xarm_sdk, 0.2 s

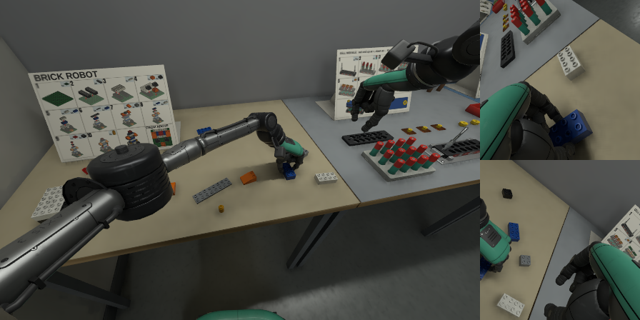R 488 -307 242, 0 -1 -100, 100 10 0, 15, tips 15 25 125, 15 68 125, 6 44 75, -10 40 67, -22 39 60. L 541 -185 18, 0 -1 -100, -16 99 -1, 14, tips 15 -27 124, 15 -67 125, 6 -44 71, -10 -40 63, -21 -39 57. Base. Head -2 40. Camera 124 -3 485, 71 -3 -71, -4 -100 0
right.set_servo_cartesian([488.4, -307.2, 242.3, -179.9, 0.3, 95.6])
right.set_gripper_position(137)
right.move_thumb(14.7, 25.2, 124.7)
right.move_index(14.7, 67.9, 125.2)
right.move_middle(6.4, 43.5, 74.7)
right.move_ring(-10.0, 40.2, 66.6)
right.move_little(-21.7, 39.2, 60.0)
left.set_servo_cartesian([541.0, -184.8, 18.3, -179.6, -0.3, -170.6])
left.set_gripper_position(121)
left.move_thumb(14.8, -26.8, 123.8)
left.move_index(14.7, -67.5, 124.6)
left.move_middle(6.4, -43.5, 70.7)
left.move_ring(-9.9, -40.2, 63.1)
left.move_little(-20.6, -38.8, 56.9)
base.move(0.0, 0.0, 0.0)
head.move(-2.1, 39.8)

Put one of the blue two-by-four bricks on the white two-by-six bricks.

right.set_servo_cartesian([488.2, -307.1, 242.5, -179.9, 0.4, 95.6])
right.set_gripper_position(139)
right.move_thumb(14.4, 25.0, 124.7)
right.move_index(14.4, 68.0, 125.1)
right.move_middle(5.5, 43.4, 74.1)
right.move_ring(-10.1, 40.0, 66.9)
right.move_little(-21.5, 39.2, 60.0)
left.set_servo_cartesian([541.0, -184.4, 21.7, -179.6, -0.2, -170.7])
left.set_gripper_position(4)
left.move_thumb(17.1, -49.6, 116.8)
left.move_index(18.2, -45.6, 117.7)
left.move_middle(6.4, -43.5, 68.4)
left.move_ring(-9.9, -40.2, 60.8)
left.move_little(-20.3, -39.4, 54.7)
